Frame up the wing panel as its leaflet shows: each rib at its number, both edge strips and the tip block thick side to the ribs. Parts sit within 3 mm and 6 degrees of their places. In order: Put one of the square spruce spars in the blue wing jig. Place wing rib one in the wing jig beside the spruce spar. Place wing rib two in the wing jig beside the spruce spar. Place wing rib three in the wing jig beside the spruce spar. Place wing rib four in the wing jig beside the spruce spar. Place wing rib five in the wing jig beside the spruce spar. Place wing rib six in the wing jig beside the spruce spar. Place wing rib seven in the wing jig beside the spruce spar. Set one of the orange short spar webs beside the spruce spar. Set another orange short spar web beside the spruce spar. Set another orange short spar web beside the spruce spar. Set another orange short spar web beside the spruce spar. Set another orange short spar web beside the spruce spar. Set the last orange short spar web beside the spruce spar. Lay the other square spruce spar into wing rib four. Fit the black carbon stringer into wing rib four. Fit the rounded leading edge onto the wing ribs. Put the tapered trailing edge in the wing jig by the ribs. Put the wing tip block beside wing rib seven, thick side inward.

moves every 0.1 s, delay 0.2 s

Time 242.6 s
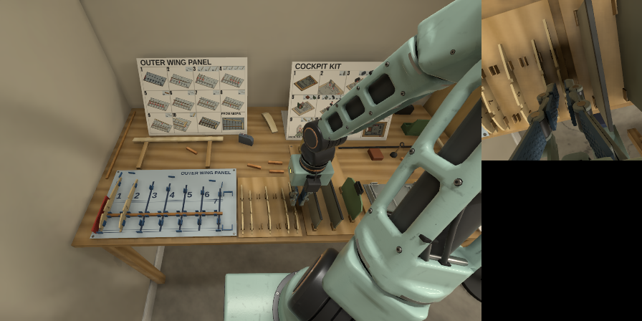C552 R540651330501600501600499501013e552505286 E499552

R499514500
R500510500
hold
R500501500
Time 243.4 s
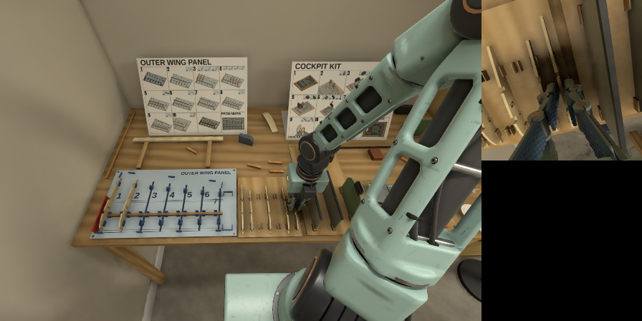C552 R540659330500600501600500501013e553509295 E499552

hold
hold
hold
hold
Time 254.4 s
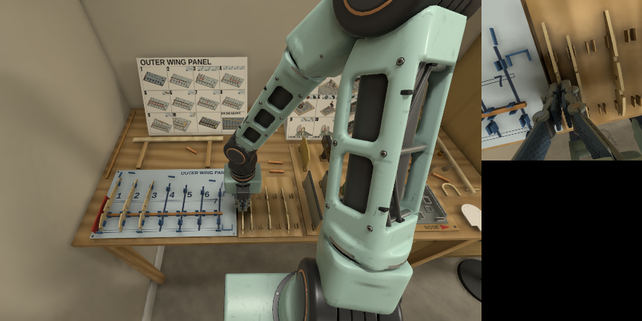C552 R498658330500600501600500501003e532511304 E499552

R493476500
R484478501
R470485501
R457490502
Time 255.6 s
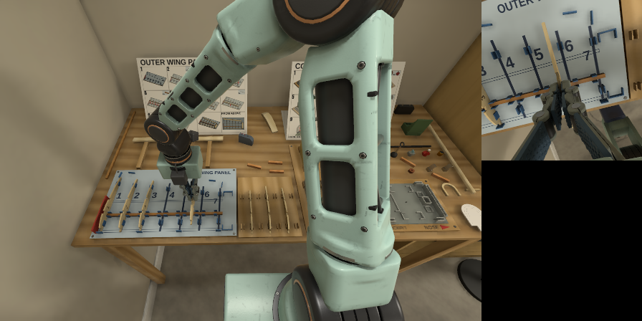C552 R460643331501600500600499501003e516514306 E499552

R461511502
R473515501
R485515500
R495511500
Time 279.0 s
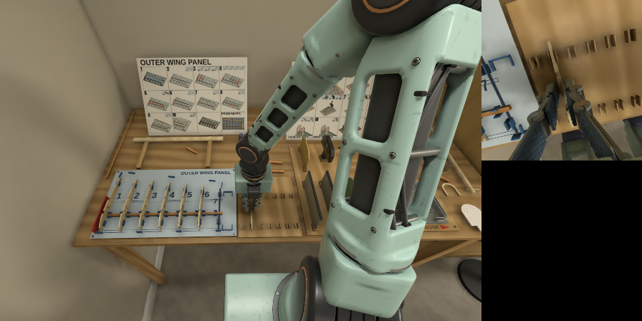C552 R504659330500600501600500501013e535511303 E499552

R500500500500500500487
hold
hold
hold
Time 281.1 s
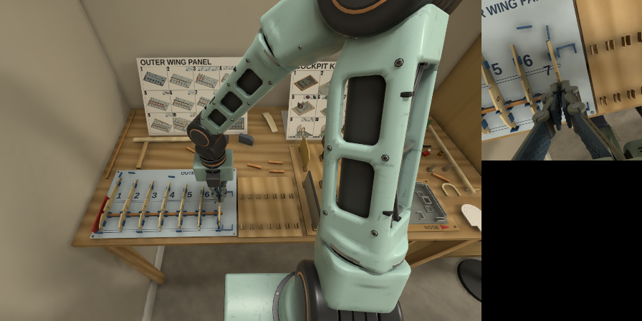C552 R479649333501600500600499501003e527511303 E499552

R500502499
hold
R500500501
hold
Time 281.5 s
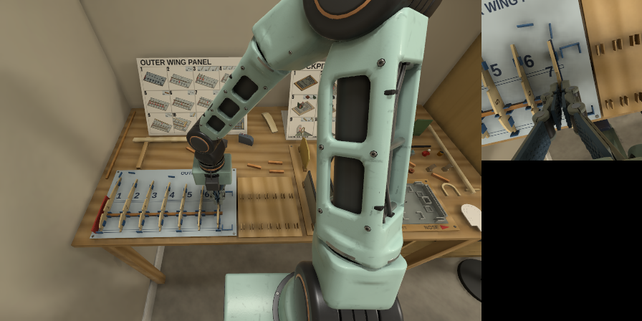C552 R478652332500600501600500501003e525512306 E499552

hold
R500501500
R500504500
R500505500
R501505501
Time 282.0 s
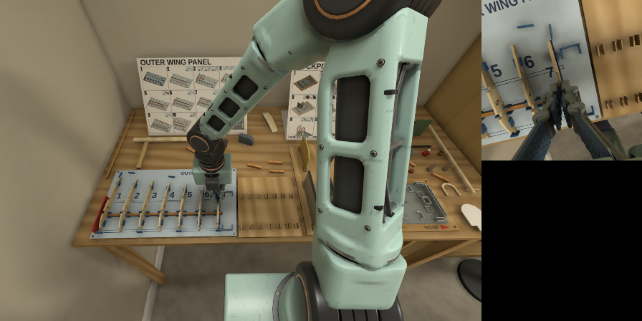C552 R478652333500600501600500501003e525513306 E499552

R500506500
R500506500
R500505500
R500505500
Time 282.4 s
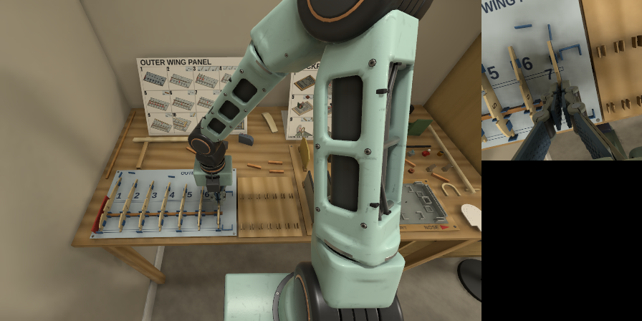C552 R479655333500600501600500501003e524514308 E499552

R500506500
R500506500
R500504500
R500502500
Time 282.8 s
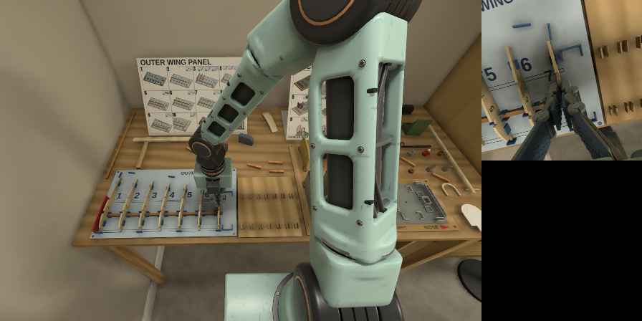C552 R479657333500600501600500501003e522515309 E499552

hold
hold
R500500500
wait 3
R500500500500500500514
R500500500500500500505
hold
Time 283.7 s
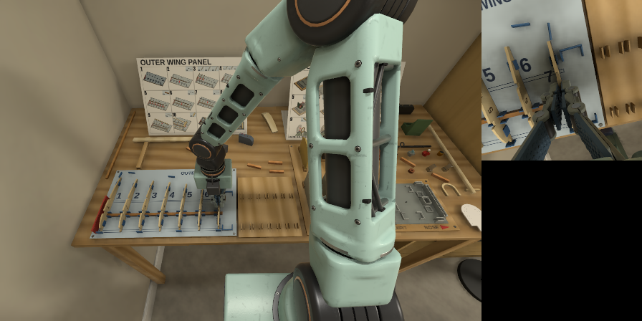C552 R478658333500600501600500501003e522515310 E499552

hold
R500499500
R500495500
R501489501500500500507
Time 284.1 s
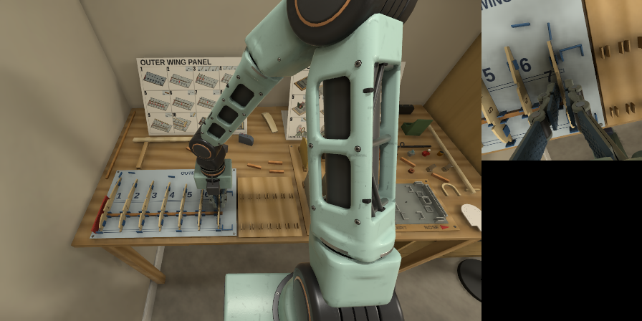C552 R478658333500600501600500501011e522515310 E499552

R502485502500499500500
R504485506500495500500
R509488514500488500500
R516492523500481500500
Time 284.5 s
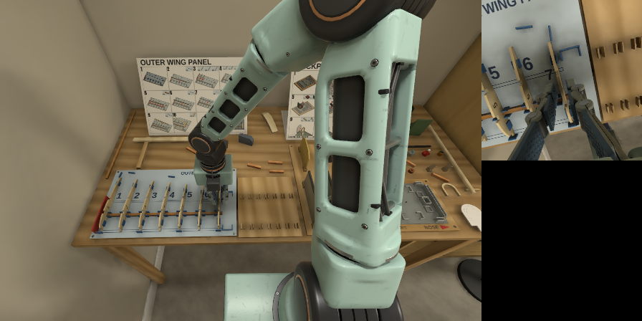C552 R479653334500600501600500503018e524513307 E499552

R522497530500475500500
R524499534500471500500
R527500537499468500500
R528500539500467500500e535519517
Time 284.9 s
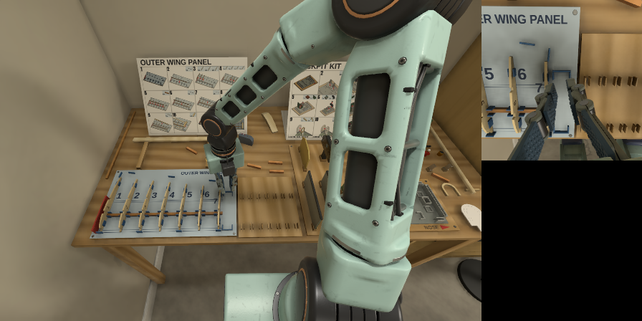C552 R487650344500600501594499533018e533514308 E499552

R528501540500467500500
R527501538500467500500
R525502535501469500500
R523503531501473500500
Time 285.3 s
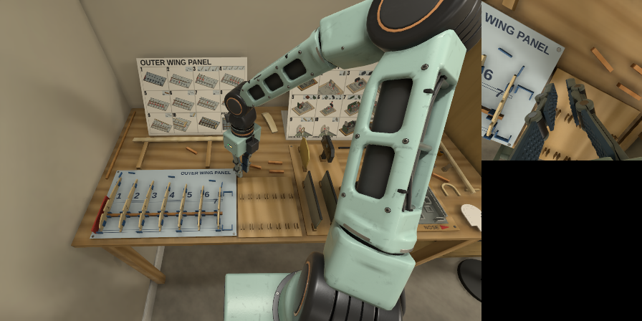C552 R499650361500600500567500574018e547522315 E499552

R518504525501478500500
R513506518501484500500
R507508510500492499500
R502507504500496499500
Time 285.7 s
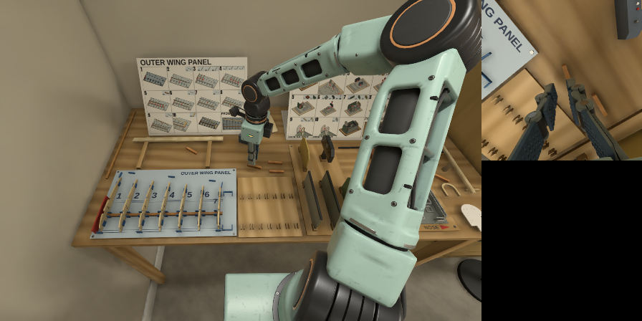C552 R509651373500600500535500594018e557530320 E499552

hold
R500501500501500500500
hold
R500500500
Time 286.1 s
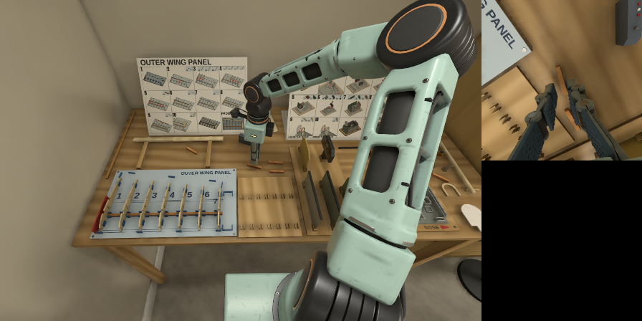C552 R510653375501600500529500596018e558533322 E499552

R500501500
R500504500
R500509500
R500513500
R500515500
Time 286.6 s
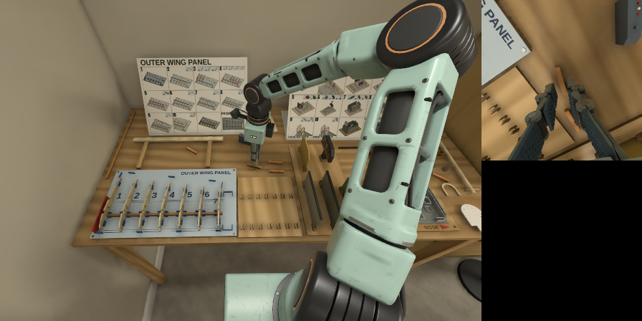C552 R510654375501600501530499595018e558534322 E499552

R500515500e502510507
R499513500e502509505
R500509500
R500505500
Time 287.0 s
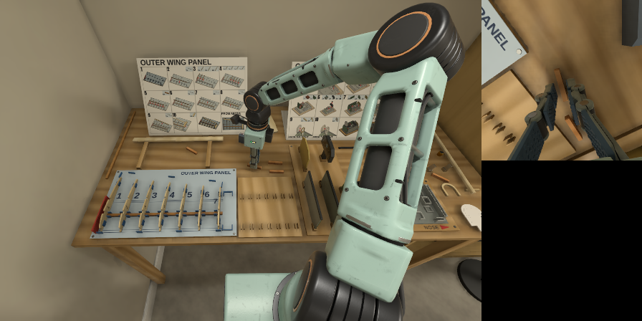C552 R510661375501600501530499595018e558537325 E499552

hold
hold
R500500500500500500482
hold
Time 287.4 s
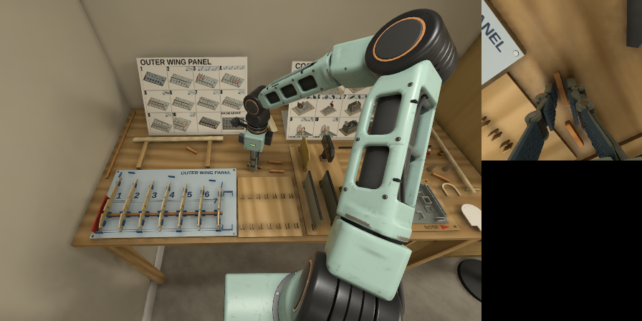C552 R510663375501600501530499595018e557538326 E499552

hold
hold
hold
hold
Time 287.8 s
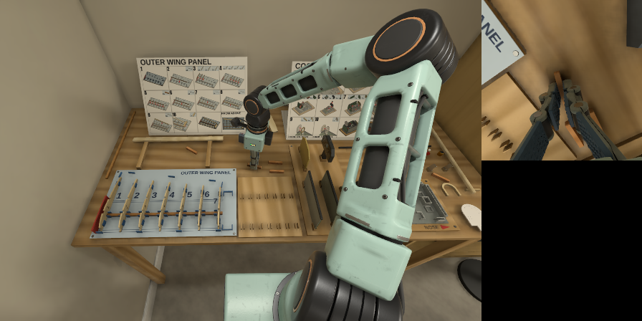C552 R510663375501600501530499595007e558539326 E499552

hold
hold
R500494500
R500488500
R500481499
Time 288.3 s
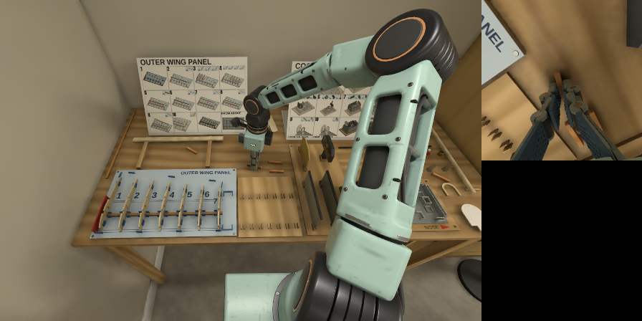C552 R510663375501600501530499595007e558538326 E499552

R498476497
R491477489500498500500
R483482478500496500500
R475489468500494500500
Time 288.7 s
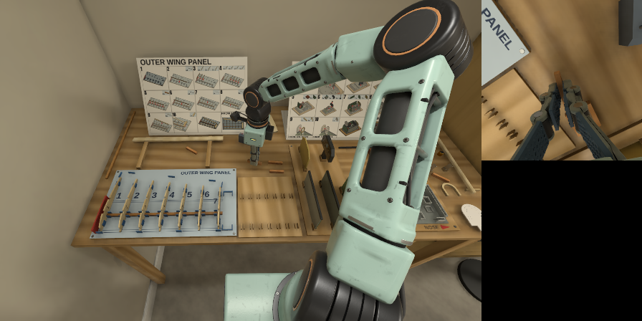C552 R510655375501600501530499596007e558534322 E499552

R469494460499493500500e488486493
R467498457499493500500
R466500456499492500500
R465500455499492500500
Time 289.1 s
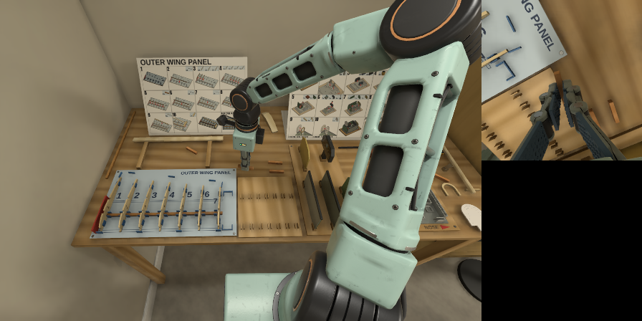C552 R499650362501600502522498598007e553526318 E499552

R466500457499492501500
R467500457499492501500e479494498
R469501459499493500500e479496499
R474501466500494500500e480498500
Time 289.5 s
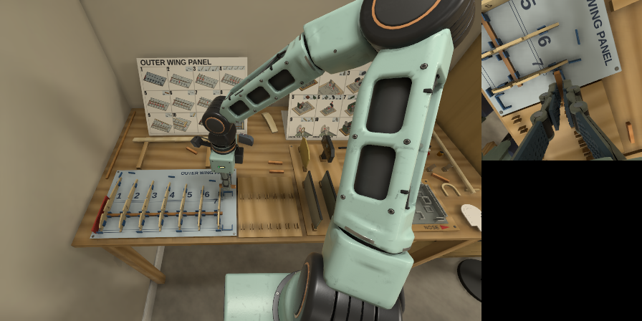C552 R484650343500600501510499600007e543521315 E499552

R481502475500495500500e484499501
R489505486
R495507495
hold
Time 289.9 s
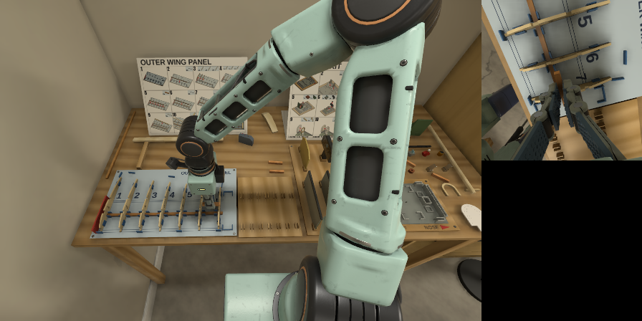C552 R472650328501600502500498600007e534520315 E499552

hold
hold
R500500500
hold
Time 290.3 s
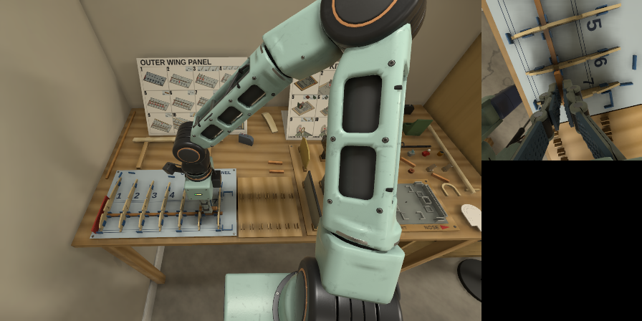C552 R471652326500600501500499600007e532521316 E499552

R500502500
R501505500500499501500
R500506500
R501506499
R500506499
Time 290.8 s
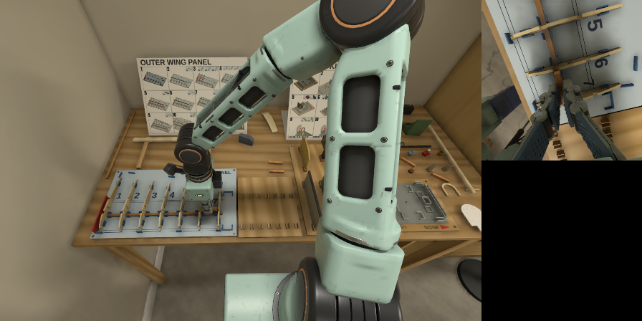C552 R471653326499600501499499600007e532521317 E499552

R500506500
R500505500
R500505500
R500506500
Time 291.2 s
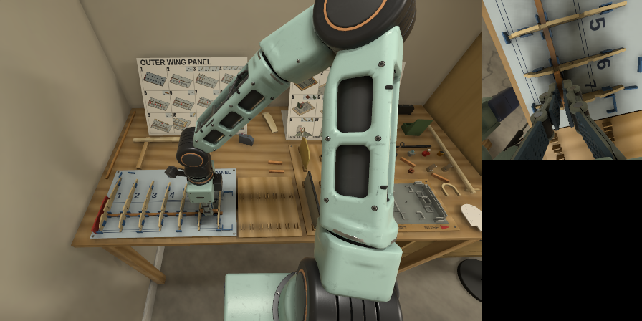C552 R471656326499600501499499600007e531522318 E499552

R500506500
R500505500
R500503500
hold
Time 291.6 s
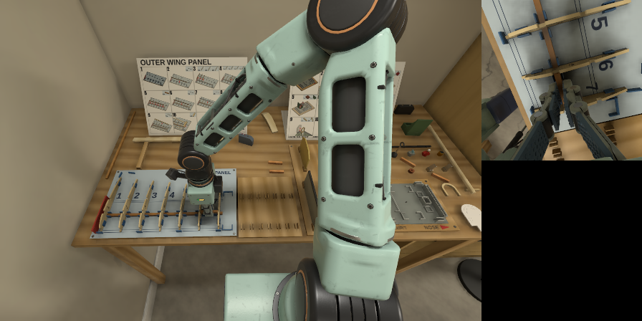C552 R471658326499600501499499600007e530523319 E499552

hold
R500500500500500500500
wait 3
R500501500500500500514
R500501500500500500508
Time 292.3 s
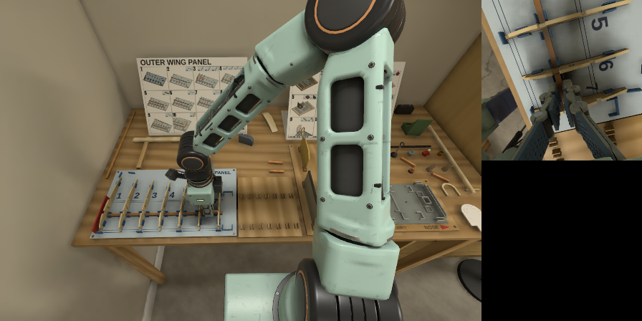C552 R471658326500600501499499600007e529523319 E499552

hold
hold
R500498500
R500494500
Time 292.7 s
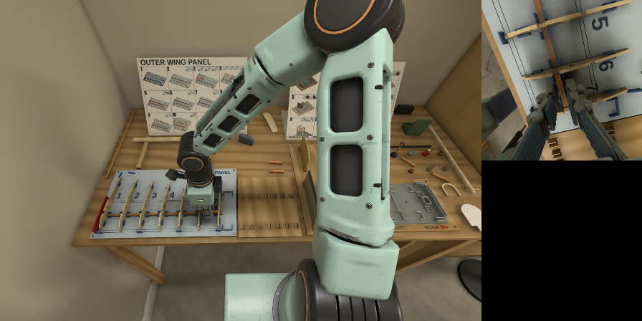C552 R471659326500600501499499600015e529524319 E499552

R501490501
R503485502499500500503
R508483506
R519485514500501501497
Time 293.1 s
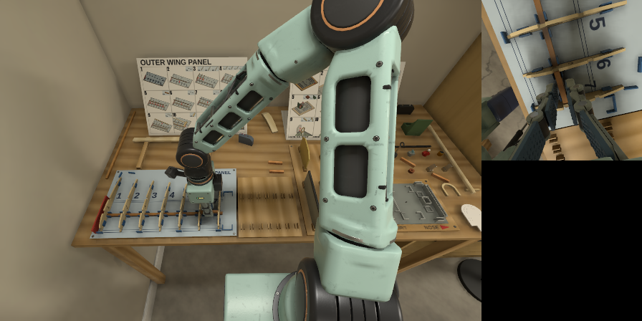C552 R471655326500600501499499600015e531522318 E499552

R531489523
R540493529500501500500
R543496532500502499500e535503495
R544497533
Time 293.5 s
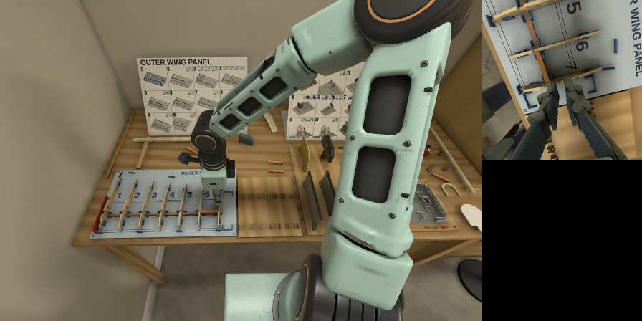C552 R482649334499600501500499600012e540519313 E499552

R544498533500501500500
R544498532500501500500
R545497533500502499500
R544498533
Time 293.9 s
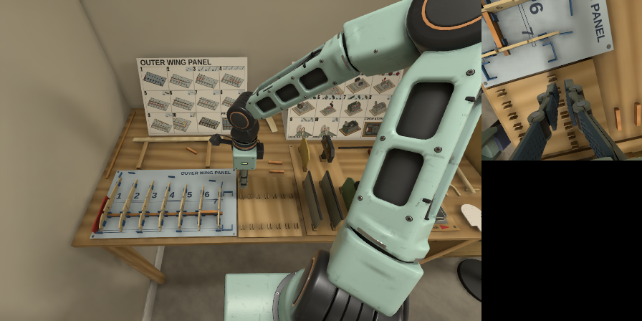C552 R501648348499600501502499600012e555521311 E499552

R544498533500501499500
R541498530e522511498
R535498525501502500500e518510498
R523499517e511506499
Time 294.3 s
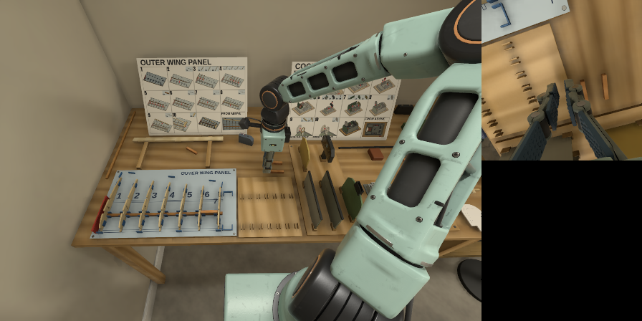C552 R521647362500600500504500600012e566525309 E499552

R514499511e505504500
R506500505e501501500
Re499500500
hold
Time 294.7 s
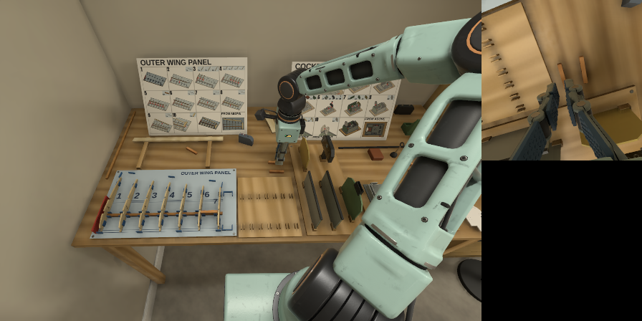C552 R531646369499600500506500600012e573528308 E499552

hold
R500503500
R500509500500500499500
R499517500
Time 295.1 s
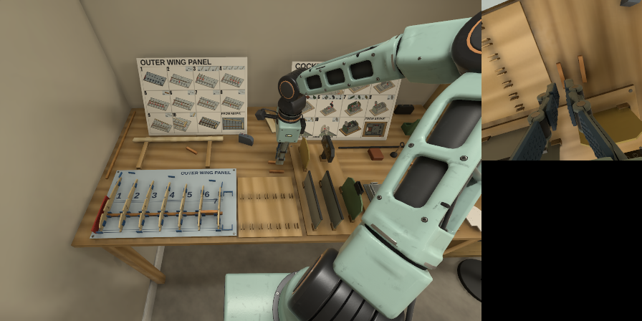C552 R531646369500600501506499600012e573528308 E499552

R499523500
R500524500
R500522500
R500518500
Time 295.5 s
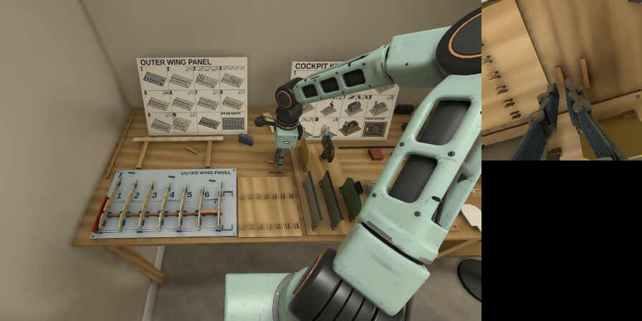C552 R530653369501600500506500600012e572531312 E499552

R500514500
R500510500e502507505
R500507500
R500504500
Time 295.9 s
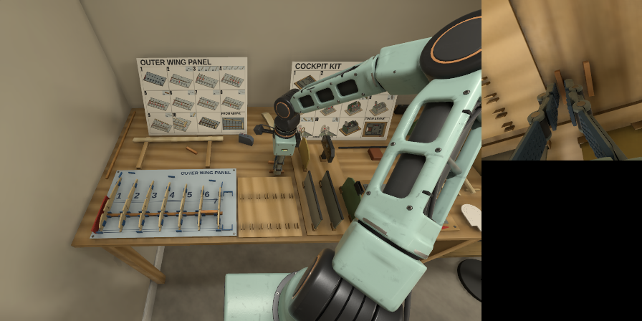C552 R531662369501600500506500600012e571535316 E499552

R500501500
hold
R500500500500500500488
R500500500
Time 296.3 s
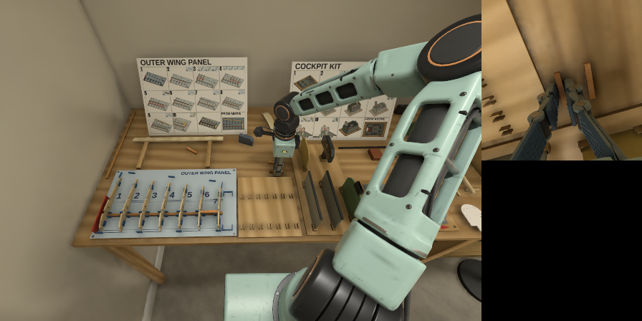C552 R531663369501600501506499600012e572537317 E499552

hold
hold
hold
hold
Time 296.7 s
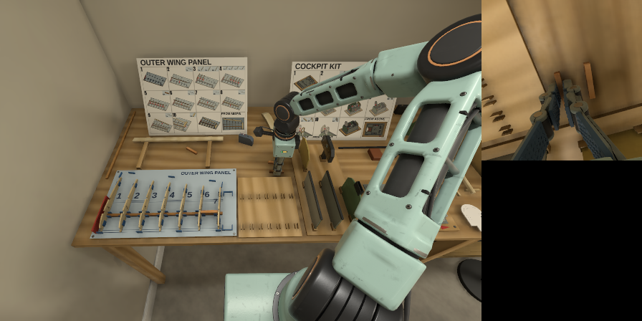C552 R531663369501600501506499600007e572537317 E499552

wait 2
R500494500
R500488500
R500481499
R498477498
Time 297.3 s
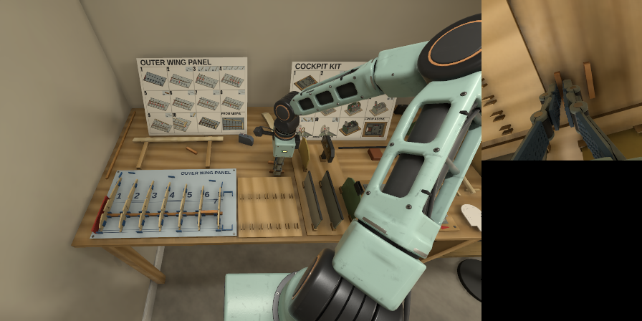C552 R530662369501600501506499600007e572536316 E499552

R489477494500499500500
R477481487
R464488479e484487498
R457494475500499500500
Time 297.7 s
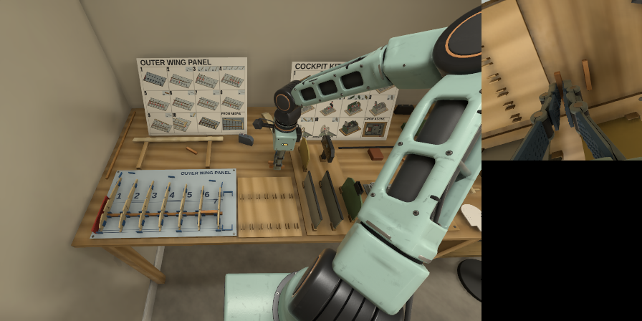C552 R528653368501600501505499600007e571530312 E499552

R454498473
R453499472499499500500
R453500472
R453500472499499501500e474497508
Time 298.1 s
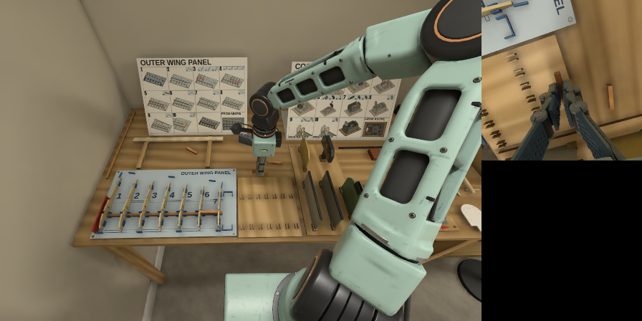C552 R511650357501600502504498600007e561525312 E499552

R453500473500499501500e474499508
R453500473500499501500
R454500473
R454500472500498501500
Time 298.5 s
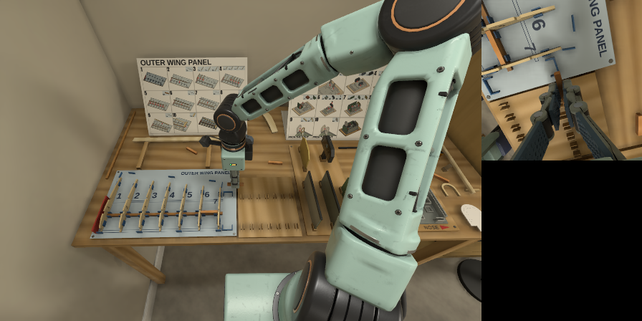C552 R489650345501600501503499600007e548522315 E499552

R454500472
R456501474e468506507
R463502479499499500500
R473502485
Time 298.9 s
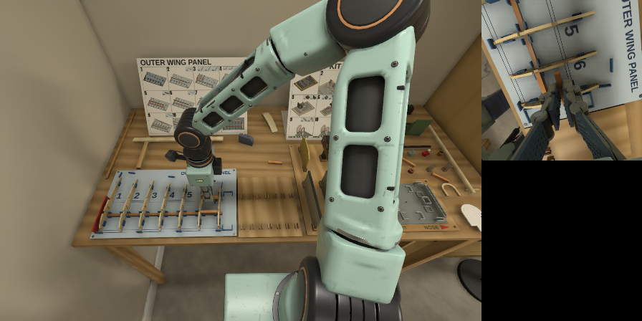C552 R469650333500600502500498600007e533522318 E499552

R485504491
R494506497
R499504499500500501500
R500501500
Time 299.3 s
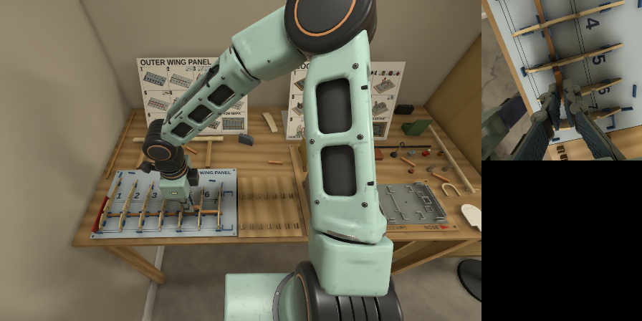C552 R456651326501600501500499600007e523525320 E499552

hold
hold
R500501500
R500503500
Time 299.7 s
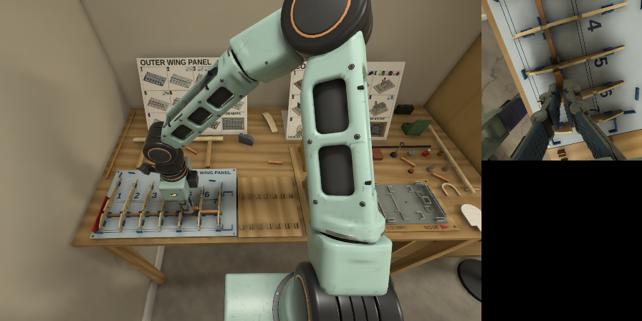C552 R456652326500600501500499600007e522525320 E499552

R500505500
R500505500
R500505499
R500506499
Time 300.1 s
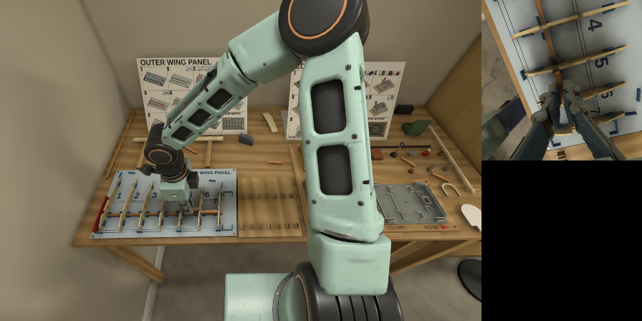C552 R456653326500600501500499600007e522526321 E499552

R500506500
R500505501
R500505501
R500506500
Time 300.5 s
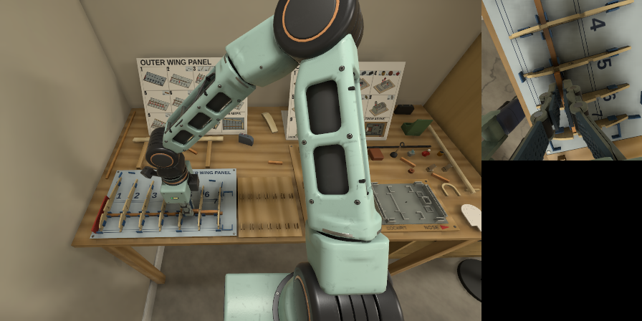C552 R456656326500600501499499600007e521527322 E499552

R500506500
R500505500
R500503500
hold
